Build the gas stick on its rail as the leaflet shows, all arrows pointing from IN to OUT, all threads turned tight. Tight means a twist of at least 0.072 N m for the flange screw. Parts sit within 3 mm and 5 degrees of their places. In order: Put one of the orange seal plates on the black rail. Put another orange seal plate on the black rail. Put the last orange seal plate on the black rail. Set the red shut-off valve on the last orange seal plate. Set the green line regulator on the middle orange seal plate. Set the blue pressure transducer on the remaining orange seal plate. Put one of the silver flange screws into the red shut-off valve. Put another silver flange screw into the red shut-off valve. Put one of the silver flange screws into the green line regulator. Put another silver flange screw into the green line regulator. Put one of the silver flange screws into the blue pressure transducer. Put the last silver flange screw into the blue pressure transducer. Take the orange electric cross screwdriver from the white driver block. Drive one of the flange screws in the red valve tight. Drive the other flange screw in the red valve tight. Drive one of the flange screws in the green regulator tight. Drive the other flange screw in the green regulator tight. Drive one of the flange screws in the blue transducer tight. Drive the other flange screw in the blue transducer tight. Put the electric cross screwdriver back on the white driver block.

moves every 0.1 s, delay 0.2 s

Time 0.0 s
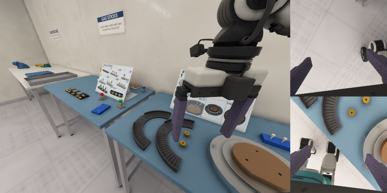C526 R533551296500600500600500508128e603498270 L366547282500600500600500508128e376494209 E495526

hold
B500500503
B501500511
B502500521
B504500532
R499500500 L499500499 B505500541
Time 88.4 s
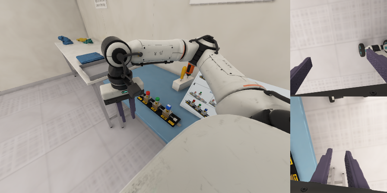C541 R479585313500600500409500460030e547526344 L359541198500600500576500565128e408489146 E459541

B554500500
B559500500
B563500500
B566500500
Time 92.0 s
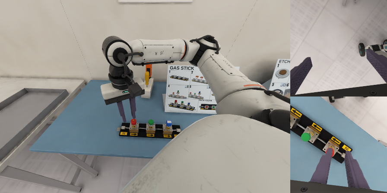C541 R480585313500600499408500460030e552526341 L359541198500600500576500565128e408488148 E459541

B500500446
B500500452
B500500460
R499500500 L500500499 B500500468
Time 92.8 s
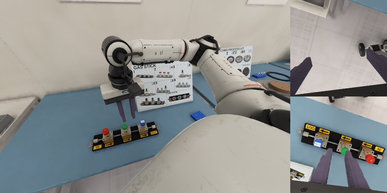C541 R480585313500600499409500460030e549526342 L359541198500600500576500565128e409488145 E459541

L500500499
hold
hold
R509503503500494500500
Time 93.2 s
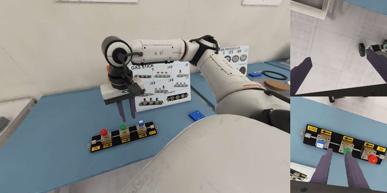C541 R480585313500600500409500460030e549526342 L359542198500600500576500565128e410488144 E459541

R520506507500488500500
R531509512500481500500
R540511516500475500497
R545512517500472500500
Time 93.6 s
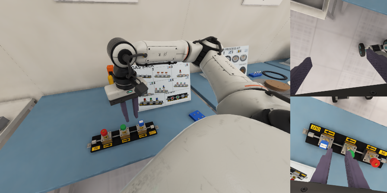C541 R486586316500600500414500448030e558529341 L359542198500600500576500565128e410489144 E459541

R546513517500472499500
R545513517500471499500
R545513517500471499500
R545513517500471500500
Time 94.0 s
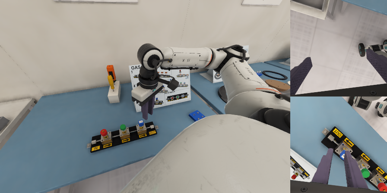C541 R508593324500600499448499414027e582534333 L359542198500600500576500565128e410489144 E459541

R545513517500471500497
R546512518501471499500
R545512518501471499500
R545513517500471499500
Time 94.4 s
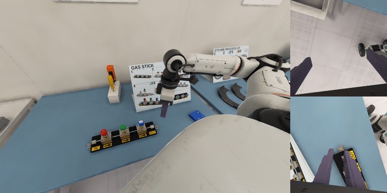C541 R525598330500600499484499401024e602536318 L359542198500600500576500565128e410489144 E459541

R546513517500471500500e527502464
R546513517500471500500e522503466
R545513517500471500497e517501470
R545513517501471499500e514499472
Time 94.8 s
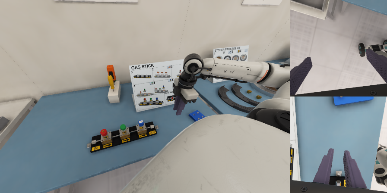C541 R546603338500600499528500404024e614536301 L359541198500600500576500565128e410488144 E459541

R544513517501471499500e512500477
R542511516500473499500
R537510514500476500500
R528508510501482500500
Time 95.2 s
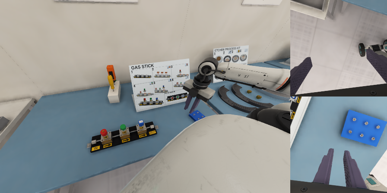C541 R566609345500600500566500425021e618536291 L359542198500600500576500565128e410488144 E459541

R518505507501488499500
R509502504500494499500
hold
hold
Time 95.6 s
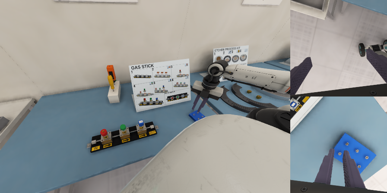C541 R577612349500600500582500443021e619536288 L359542198500600500576500565128e410489144 E459541

hold
hold
R495505494
R492510488
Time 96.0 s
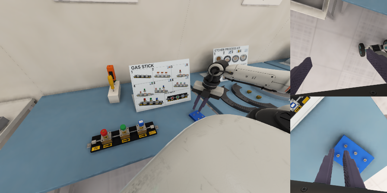C541 R577612349500600500582500443021e619536288 L359542198500600500576500565128e410489144 E459541

R493514488e502503496
R495518491
R498516495
R500512499
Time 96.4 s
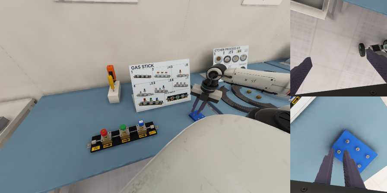C541 R574617345500600500582500443021e620536287 L359541198500600500576500565128e410488144 E459541

R500506500
hold
hold
R500500500500500500487
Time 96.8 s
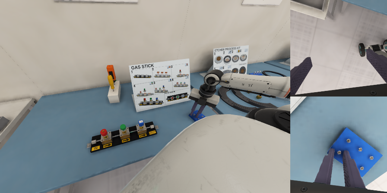C541 R574621344500600500582500443021e619536287 L359541198500600500576500565128e410488144 E459541

hold
hold
hold
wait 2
R500500500500500500497
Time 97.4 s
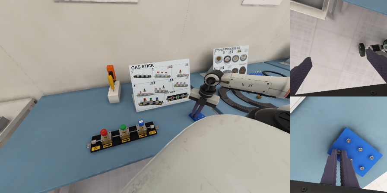C541 R574622344500600500582500443008e619536287 L359541198500600500576500565128e410488144 E459541

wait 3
R500489500
R497479501
R486473503
R473471507
R461478510500500500500
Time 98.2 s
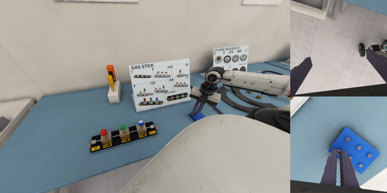C541 R571614345500600500582500443008e619535288 L359541198500600500576500565128e410488144 E459541

R454487511
R451493511
R449495510
R449495507
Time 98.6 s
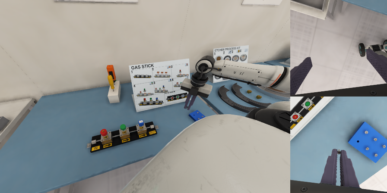C541 R555607349500600500582500443008e612536305 L359541198500600500576500565128e410488144 E459541

R449495504
R449495500
R449495497e466500532
R449495493e464497528 Le500499500
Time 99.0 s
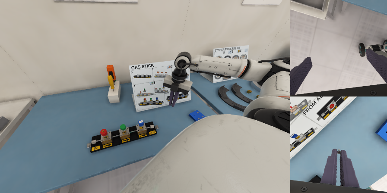C541 R532605352501600500582499443008e598537322 L359541198500600500576500565128e410488144 E459541

R450495490e462497525
R451495487e460498523
R452495484e460499520
R453495481e458498517
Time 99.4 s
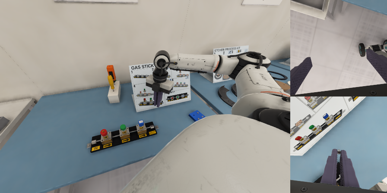C541 R510602348501600500582499443008e580536334 L359541198500600500576500565128e410488144 E459541

R453495478e458497514
R454495476e456496511
R456495474
R457495473
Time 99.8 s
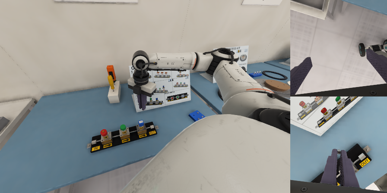C541 R486600338501600500582499443008e561535341 L359542198500600500576500565128e410488144 E459541

R458495471
R459496469
R460496469
R464496470
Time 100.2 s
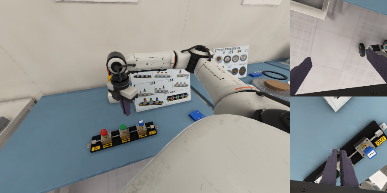C541 R469598327501600500582499443008e540534342 L359541198500600500576500565128e410488144 E459541

R469496472
R476497478
R484498486e484495495
R493499493
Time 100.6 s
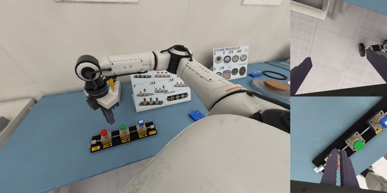C541 R454596315501600500582499443008e523533340 L359541198500600500576500565128e410488144 E459541

hold
R500500500
R500500501500500501500
hold
